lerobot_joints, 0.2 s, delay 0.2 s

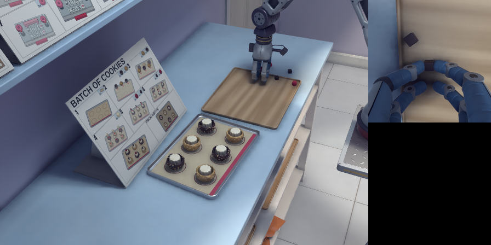R joints 17 29 116 0 35 -114, 758 -142 881, 1 0 -100, -11 99 0, 11, tips 18 -14 147, 18 13 147, -18 12 146, -18 -13 146. Torso joints 385. Camera 328 1240 1743, 39 -69 -60, -88 -46 -5
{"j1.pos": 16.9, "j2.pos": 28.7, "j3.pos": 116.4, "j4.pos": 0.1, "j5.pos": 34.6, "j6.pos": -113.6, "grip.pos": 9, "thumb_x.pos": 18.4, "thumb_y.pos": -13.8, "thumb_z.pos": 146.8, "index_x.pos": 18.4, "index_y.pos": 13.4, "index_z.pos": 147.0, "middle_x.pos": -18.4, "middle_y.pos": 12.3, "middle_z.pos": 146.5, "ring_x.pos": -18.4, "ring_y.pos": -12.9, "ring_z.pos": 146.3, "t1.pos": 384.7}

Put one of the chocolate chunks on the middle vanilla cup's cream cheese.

{"j1.pos": 16.9, "j2.pos": 28.0, "j3.pos": 116.3, "j4.pos": 0.1, "j5.pos": 35.3, "j6.pos": -113.6, "grip.pos": 11, "thumb_x.pos": 18.4, "thumb_y.pos": -15.1, "thumb_z.pos": 146.6, "index_x.pos": 18.4, "index_y.pos": 14.5, "index_z.pos": 146.6, "middle_x.pos": -18.4, "middle_y.pos": 4.4, "middle_z.pos": 146.6, "ring_x.pos": -18.4, "ring_y.pos": -6.5, "ring_z.pos": 146.3, "t1.pos": 384.7}
